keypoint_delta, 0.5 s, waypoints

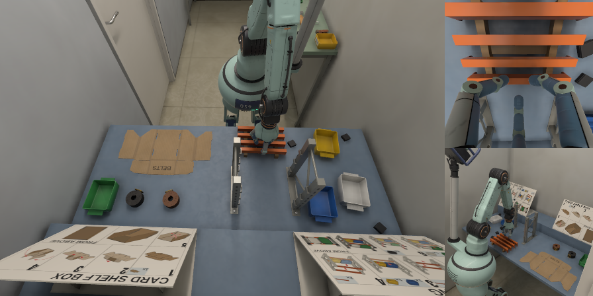R 160 765 475, 0 100 0, 84 0 -55, 40, tips 0 -28 147, 24 14 146, -24 14 146. Base. Camera 842, -2 86 52, 100 2 0

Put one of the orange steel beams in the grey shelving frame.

R501525499496499503504499498t500500500i500500500m499500500 B500500500
